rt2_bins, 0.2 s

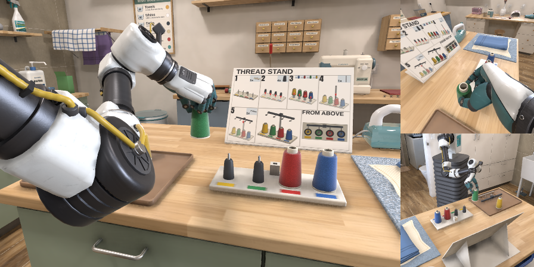R 499 -557 188, 56 -22 -80, -37 -93 0, 22, tips 15 20 124, 14 69 125, 7 45 62, -10 43 56, -22 42 51. Base. Camera -147 -407 317, 94 -22 -28, -23 -97 -2

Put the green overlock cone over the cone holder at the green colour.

0 104 99 128 128 128 108 236 128 128 128 128 128 128 128 128 128 128 128 128 128 128 128 128 128 128
